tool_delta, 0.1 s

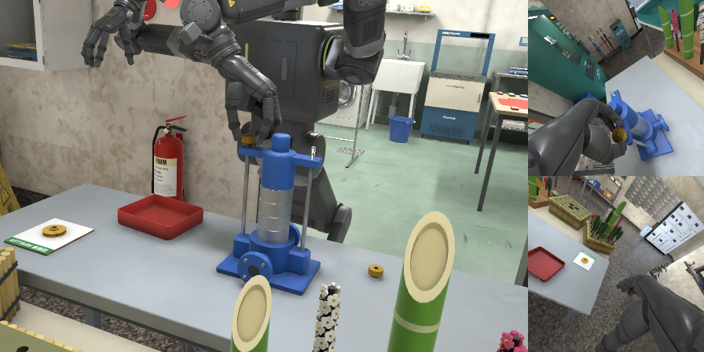R -377 133 1249, 0 100 0, -50 0 -86, 96, tips 15 -12 123, 21 106 124, 4 106 125, -13 107 122, -28 104 102. L -11 199 828, 0 100 0, -98 0 22, 24, tips 14 -26 125, 24 -66 126, 6 -65 125, -10 -43 56, -22 -42 51. Base. Camera 455, 2 31 95, 100 -7 0

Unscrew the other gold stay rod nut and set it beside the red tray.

R500499500 L499500499500500558506t500502499i500497499m500495500r500501504l500501503 B500500500
